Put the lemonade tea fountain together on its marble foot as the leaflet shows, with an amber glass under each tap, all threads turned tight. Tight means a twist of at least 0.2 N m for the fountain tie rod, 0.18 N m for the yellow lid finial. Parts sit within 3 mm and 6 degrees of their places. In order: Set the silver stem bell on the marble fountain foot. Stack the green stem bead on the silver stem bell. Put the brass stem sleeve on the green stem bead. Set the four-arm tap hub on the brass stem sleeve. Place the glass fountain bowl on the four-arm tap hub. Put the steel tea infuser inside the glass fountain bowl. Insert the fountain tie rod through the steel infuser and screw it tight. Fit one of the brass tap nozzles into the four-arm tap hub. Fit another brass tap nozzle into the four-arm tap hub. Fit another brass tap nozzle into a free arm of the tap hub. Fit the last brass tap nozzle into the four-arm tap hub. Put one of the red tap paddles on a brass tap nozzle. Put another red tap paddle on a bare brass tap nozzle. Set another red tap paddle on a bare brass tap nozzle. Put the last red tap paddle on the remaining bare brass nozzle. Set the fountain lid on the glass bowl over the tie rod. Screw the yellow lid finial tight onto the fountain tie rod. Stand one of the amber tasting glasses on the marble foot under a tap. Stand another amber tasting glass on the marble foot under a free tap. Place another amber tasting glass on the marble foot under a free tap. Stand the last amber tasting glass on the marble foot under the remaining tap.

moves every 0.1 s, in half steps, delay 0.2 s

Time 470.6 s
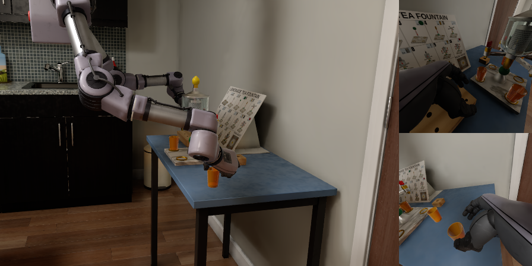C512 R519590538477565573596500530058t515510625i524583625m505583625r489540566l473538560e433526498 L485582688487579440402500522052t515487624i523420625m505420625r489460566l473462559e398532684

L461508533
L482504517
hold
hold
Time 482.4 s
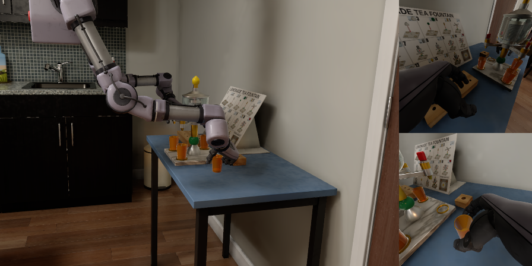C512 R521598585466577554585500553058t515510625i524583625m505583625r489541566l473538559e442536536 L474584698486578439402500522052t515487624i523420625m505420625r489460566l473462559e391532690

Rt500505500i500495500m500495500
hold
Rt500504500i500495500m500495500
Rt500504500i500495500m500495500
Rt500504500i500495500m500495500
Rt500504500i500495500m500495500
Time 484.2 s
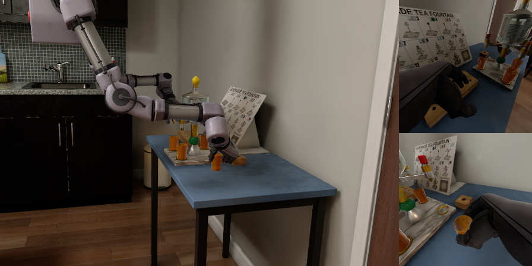C512 R521595585466577554585500553034t515521625i523570626m505570626r489541561l473538556e441537536 L474584698486578439402500522052t515487624i523420625m505420625r489460566l473462559e391532690

R502462529500488500500r500501497l500501498
R501484547500488500500
R498496572501486502500
R500498591500482500500r500501498l500501498
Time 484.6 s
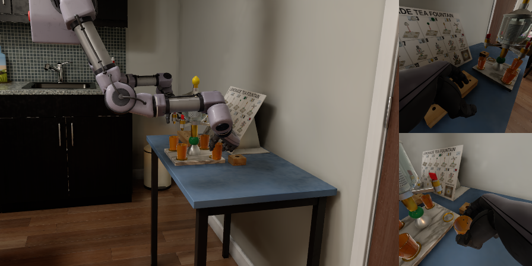C512 R521586589463577552581500558034t515521625i523570626m505570625r488541558l473538553e441537536 L474584697486578439402500522052t515487624i523420625m505420625r489460566l473462559e391532690

R501498602500480500500
R499500598500482500500
R498502579500486500500
R499504556500490500500
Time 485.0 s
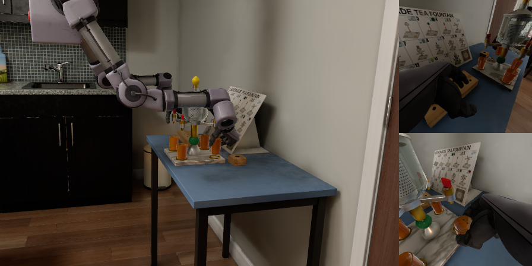C512 R521586607456576547573500568034t515521625i522570626m505570625r488542556l472539551e447534550 L474584698486578440402500522052t515487624i523420625m505420625r489460566l473462559e391532690

R499512528500494500500
R500520509
R502518499
hold
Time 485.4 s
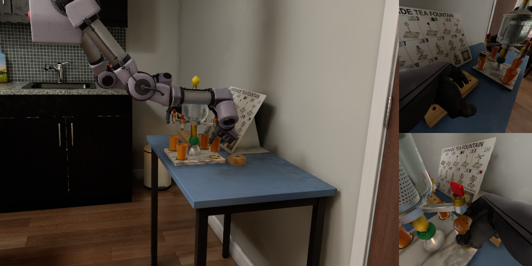C512 R520588617453576544568500573034t515521625i522570626m505570625r488542556l472539551e453528560 L474584698486578440402500522052t515487624i523420625m505420625r489460566l473462559e391532690

hold
hold
hold
hold
hold
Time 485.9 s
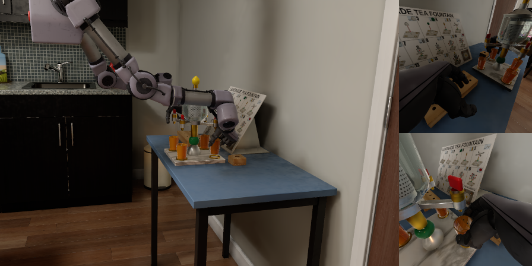C512 R521589617453576544568500573034t515521625i522570626m505570625r488542556l472539551e454528560 L474584698486578439402500522052t515487624i523420625m505420625r489460566l473462559e391532690

R500502500499500498500
R500506500496500497500
R498510501495500498500
R497512499t500512497m500494498r500501500l500501500
R500512500497500499500
R500512500
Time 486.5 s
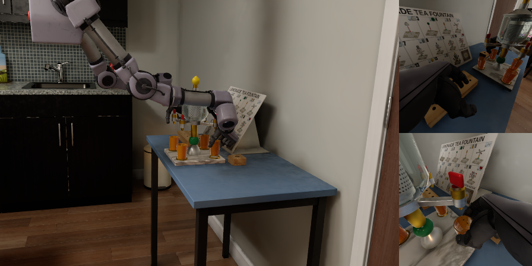C512 R521591617454578542568501573034t515520625i522570626m505570625r488542556l472540551e453528561 L474584698486578440402500522052t515487624i523420625m505420625r489460566l473462559e391532690

R500510500
R500510500
hold
R500504500
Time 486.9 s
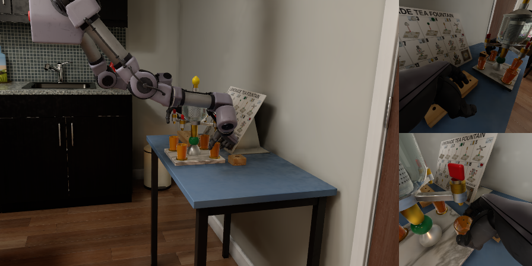C512 R520594617454578541568502573034t514520624i522569626m505570625r488543556l472540551e454527561 L474584698486578439402500522052t515487624i523420625m505420625r489460566l473462559e391532690

R500500500
hold
hold
hold
hold
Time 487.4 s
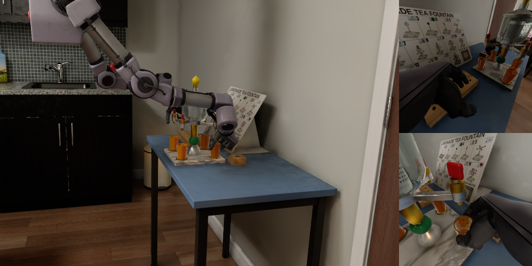C512 R521594617454579541568502573034t514520624i522569625m505569625r488543556l472540551e454527562 L474584698486578439402500522052t515487624i523420625m505420625r489460566l473462559e391532690

hold
Rt501507499i500497499m500497499
Rt500501500i500499500m500499500
Rt500499500i500501500m500501500
hold
Rt500499500i500501500m500501500
Ri500502500m500501500
Rt500496500i500504500m500505500
R501500497t500493500i501510500m500509500r500498504l500498504
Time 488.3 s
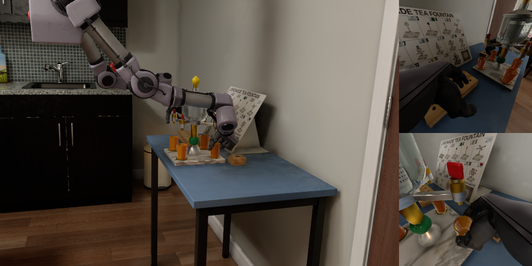C512 R521594617454579541568502573038t514518624i523570626m505571625r488543556l472540551e454527562 L474584698486578439402500522052t515487624i523420625m505420625r489460566l473462559e391532690

R509494491t500494500r500497506l500499504
R520490482t501498500r500497507l500499504
R529484475499502498500r500499506l500499504
R535482469496506497500r500500504l500499504
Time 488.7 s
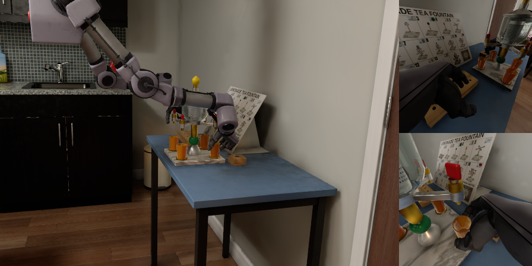C512 R522593616454578541568502573053t514512624i523580626m505579625r489541560l473539554e455527561 L474584698486578439402500522052t515487624i523420625m505420625r489460566l473462559e391532690

R546472463492512493500t500501500
R557466459487516489500l500499502
R562462459486520487500r500500501
R558462464486520487500
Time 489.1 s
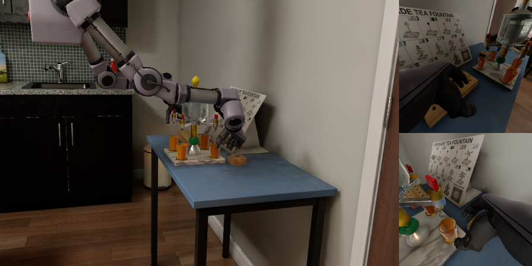C512 R530588609459582541573502569052t515513624i524580626m505580625r489540565l473538559e458525558 L474584698486578439402500522052t515487624i523420625m505420625r489460566l473462559e391532690

R545472473489516488500
R531482481491512491500
R516492491495506496500
hold
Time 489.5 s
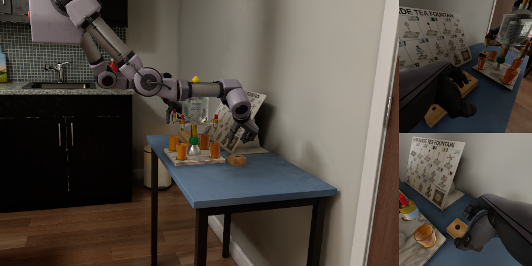C512 R542582602471588537581501559052t515513624i524580626m505580625r489540566l473537559e458525556 L474584698486578439402500522052t515487624i523420625m505420625r489460566l473462559e391532690

hold
hold
hold
hold
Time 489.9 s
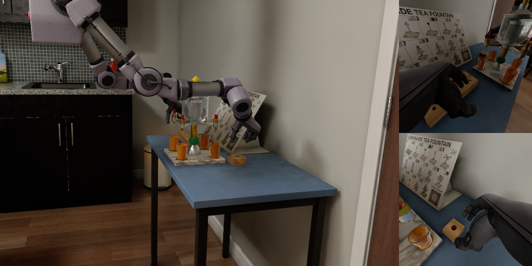C512 R543581601473589537582501557052t515513624i524580626m505580625r489540566l473537559e458525556 L474584698486578439402500522052t515487624i523420625m505420625r489460566l473462559e391532690

hold
hold
hold
hold
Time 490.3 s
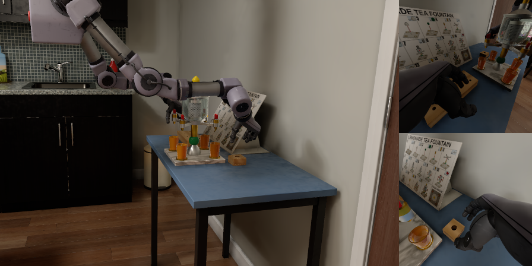C512 R543581601473589537582501557052t515513624i524580626m505580625r489540566l473537559e458525556 L474584698486578439402500522052t515487624i523420625m505420625r489460566l473462559e391532690

hold
hold
hold
hold
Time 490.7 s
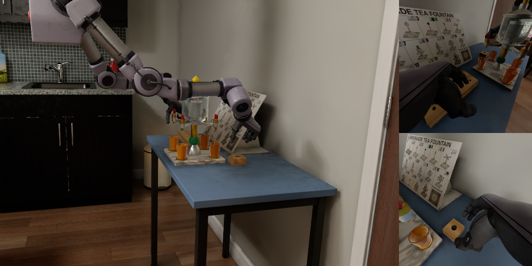C512 R543581601473589537582501557052t515513624i524580626m505580625r489540566l473537559e458525556 L474584698486578439402500522052t515487624i523420625m505420625r489460566l473462559e391532690

done
